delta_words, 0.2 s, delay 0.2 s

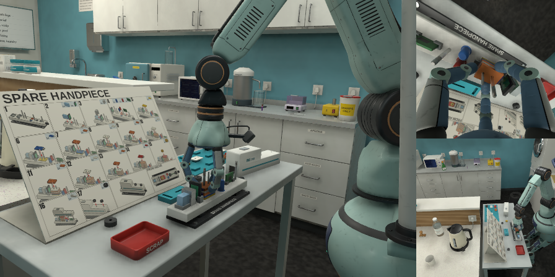R 8 265 722, -1 100 -3, -56 -3 -83, 35, tips 0 -24 146, 23 13 147, -22 13 147. Base. Camera 327, 1 22 98, 100 -4 0

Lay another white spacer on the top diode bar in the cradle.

R up 3 open 4t500497501i501500500m498501500
